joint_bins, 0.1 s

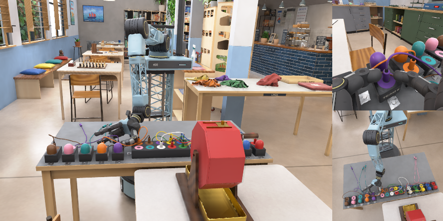R joints 32 74 8 100 12 -66 81, 801 -409 59, 74 -59 -33, -63 -78 -1, 22, tips 0 -24 158, 30 117 164, 0 22 159, -30 119 161. Torso joints 640. Base. Camera 1984 -549 614, -91 29 -31, 30 95 4

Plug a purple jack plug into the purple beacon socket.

128 124 128 134 128 126 128 58 128 128 128 128 128 128 128 127 128 128 128 128 128 128 128 128
